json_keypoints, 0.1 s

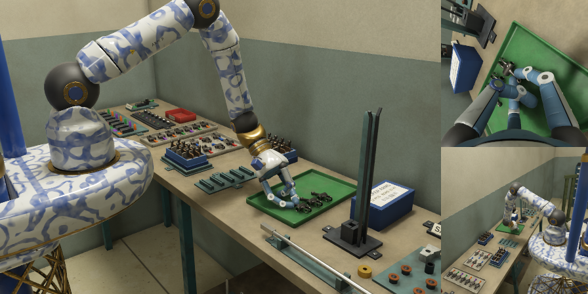R 489 -243 17, 4 -73 -68, -5 68 -73, 14, tips 0 28 101, 8 3 144, -9 3 143. Base. Camera -178 -898 539, 53 77 -37, 81 -58 -4
{"arm": {"points": [484.5, -155.2, 99.0, 490.2, -254.5, 29.8, 488.4, -231.3, 4.7], "thumb": [0.0, 27.7, 101.1], "index": [7.8, 3.4, 143.7], "middle": [-8.5, 3.4, 143.4]}, "base": [0.0, 0.0, 0.000]}

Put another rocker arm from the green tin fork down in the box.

{"arm": {"points": [484.6, -155.1, 107.7, 489.9, -249.7, 33.3, 488.8, -236.1, 18.7], "index": [-1.9, 2.2, 139.1], "middle": [2.8, 2.9, 138.0]}, "base": [0.1, 0.2, 0.000]}
